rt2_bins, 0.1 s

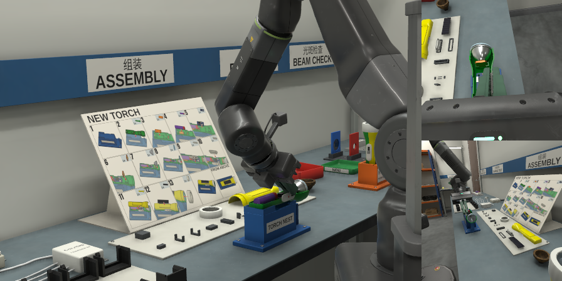R 438 202 905, 62 -42 -66, -58 -81 -3, 4. Base. Camera -919 222 1240, 98 11 -16, 10 -99 -4

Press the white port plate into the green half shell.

0 128 128 128 128 128 128 255 128 128 128
